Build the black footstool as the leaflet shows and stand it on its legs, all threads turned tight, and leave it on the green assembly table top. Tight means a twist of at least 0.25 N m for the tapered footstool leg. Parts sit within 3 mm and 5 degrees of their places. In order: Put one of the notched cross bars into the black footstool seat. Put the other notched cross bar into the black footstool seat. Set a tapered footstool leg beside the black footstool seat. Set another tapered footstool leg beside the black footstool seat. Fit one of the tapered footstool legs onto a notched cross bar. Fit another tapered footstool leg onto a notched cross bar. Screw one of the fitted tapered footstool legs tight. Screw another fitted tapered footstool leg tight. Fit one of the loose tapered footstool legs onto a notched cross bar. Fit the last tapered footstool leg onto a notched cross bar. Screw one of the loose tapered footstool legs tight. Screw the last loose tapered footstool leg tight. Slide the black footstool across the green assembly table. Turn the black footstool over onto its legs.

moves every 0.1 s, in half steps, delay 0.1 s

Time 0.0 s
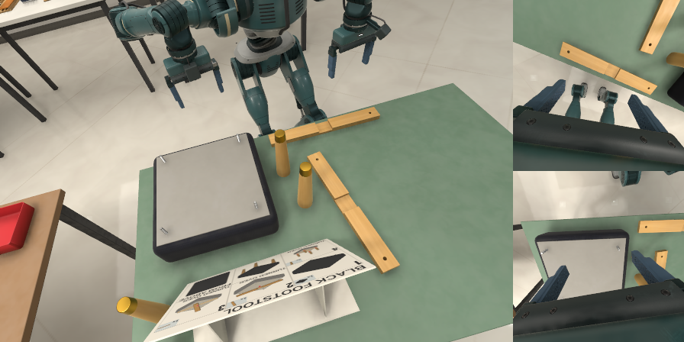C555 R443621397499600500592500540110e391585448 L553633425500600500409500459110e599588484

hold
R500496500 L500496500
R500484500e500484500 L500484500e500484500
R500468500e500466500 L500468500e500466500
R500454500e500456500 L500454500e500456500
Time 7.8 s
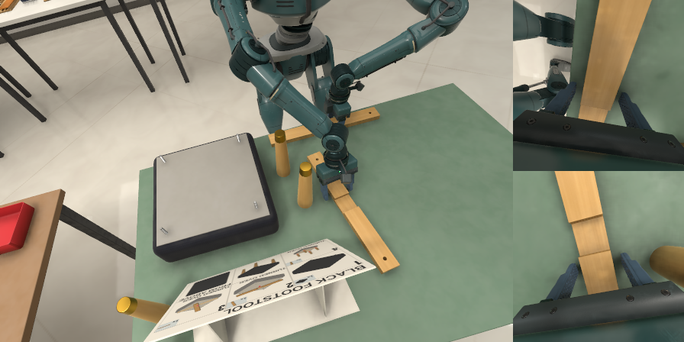C555 R538692351509597476406500465075e481597400 L549693425500600500522500402075e616607437

R501502501500498500460 L500500500500500500460
R501502501500500500460 L500500500500500500460
R501502501500500500460 L500500500500500500460
R501502501500500500460 L500500500500500500460
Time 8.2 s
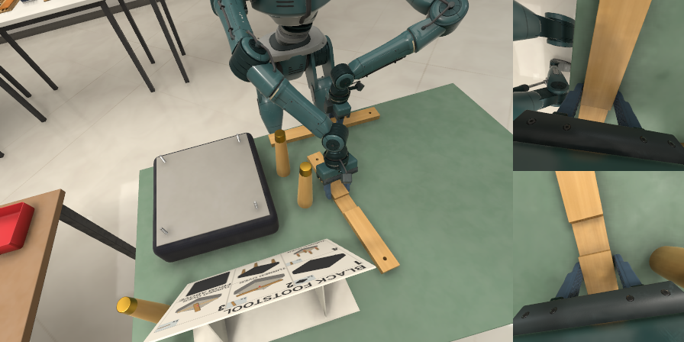C555 R538692352509597476407500464050e481597400 L549693425500600500522500402050e616607437

R500502500500500500490 L500500500500500500490
R500502500500500500490 L500500500500500500490
R500502500500500500490 L500500500500500500490
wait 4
R500492500
R500480500
R500458497
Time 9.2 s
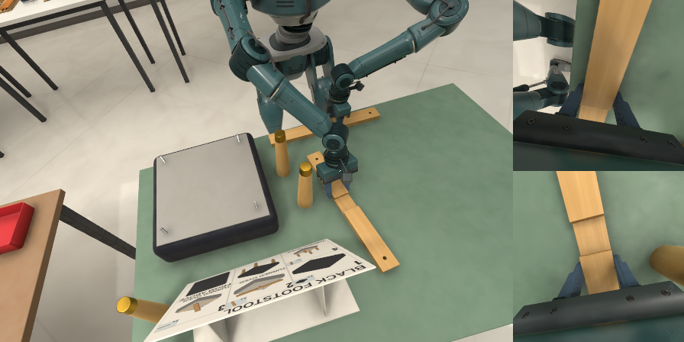C555 R538691352509597476407499464049e481596399 L549693425500600500522500402050e616607437

R501442499
R501422499499500499500
R501408499
R500396497
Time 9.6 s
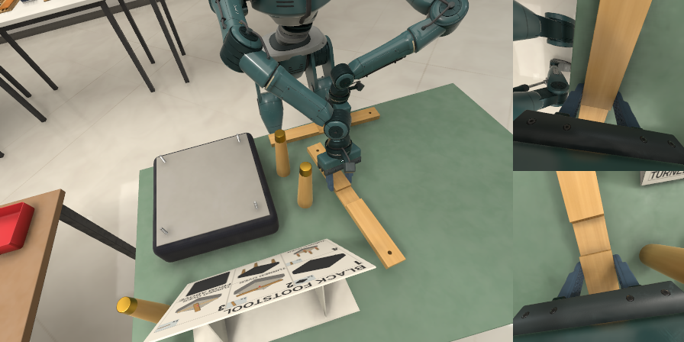C555 R538675352509597476407500464049e476585397 L549693425500600500522500402050e616607437

R500390500
R500386500
R500384500e483432503
R500388500e483432509
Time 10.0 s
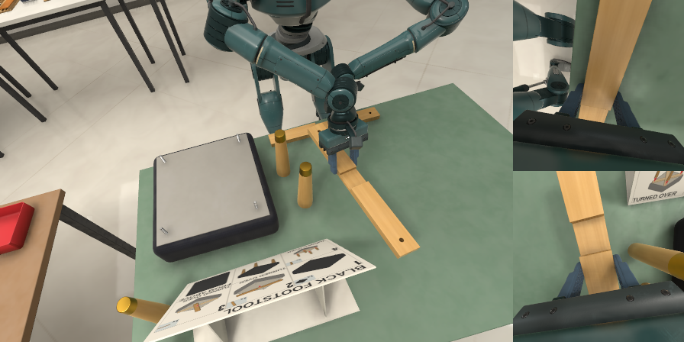C555 R538651352509597476407500464049e471570397 L549693425500600500522500402050e616607437

R494392500499502499500
R475412503501510499500
R452436507503518500500
R424464510501524499500
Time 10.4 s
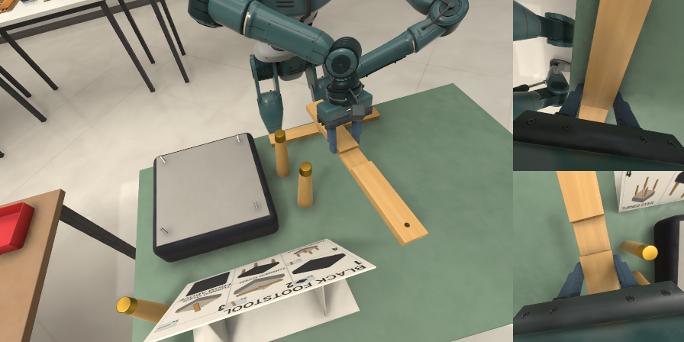C555 R533632352507597477404500471049e464558399 L549693425500600500522500402050e616607437

R401486513500526500500
R390498514501526501500
R389500515503528500500e417482523
R387500516501530501500
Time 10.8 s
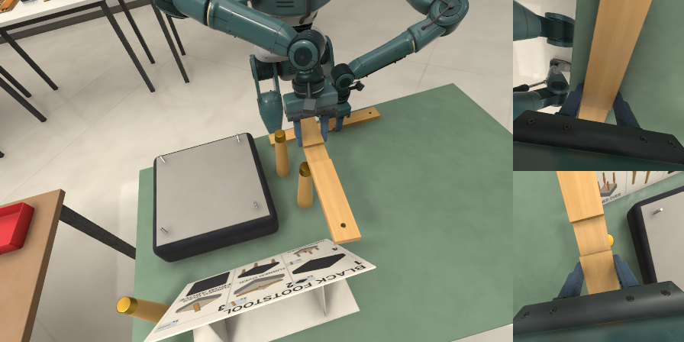C555 R510631355503597477400501492049e445553403 L549693425500600500522500402050e616607437

R387498516501530501500
R386500515500530500500e410514533
R389500515500530500500e409524537
R389500515499532501500e413532541
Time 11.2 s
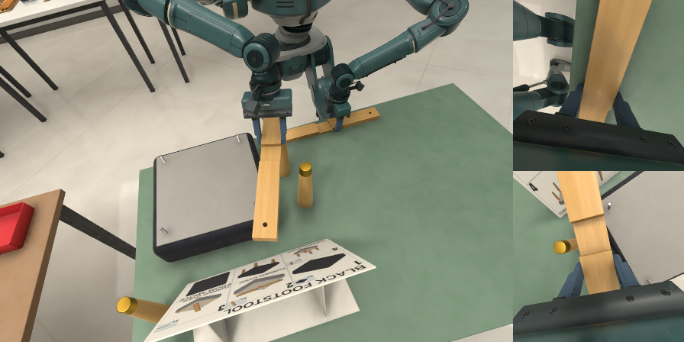C555 R485631359497597477401501515049e426555410 L549693425500600500522500402050e616607437

R387498514499532501500e419530547
R386500515499530501500e422534553
R389498515499528501500e428538555
R394504515499526501500
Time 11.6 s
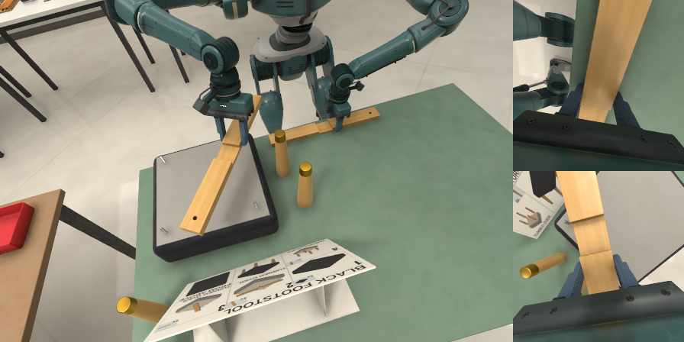C555 R463631362492597478406500535049e412561419 L549693425500600500522500402050e616607437

R404514513499524501500
R429540510497522503500
R456568505497520503500e486534512
R482582502499512501500
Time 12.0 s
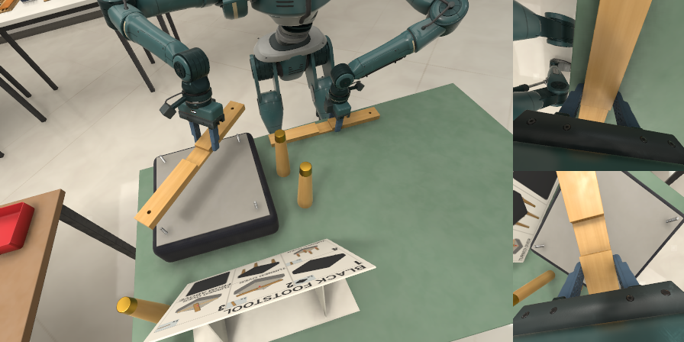C555 R445637364487597478414500551049e401568429 L549693425500600500522500402050e616607437

R494580500
R500556500
R501530501
R501512501 L500500500
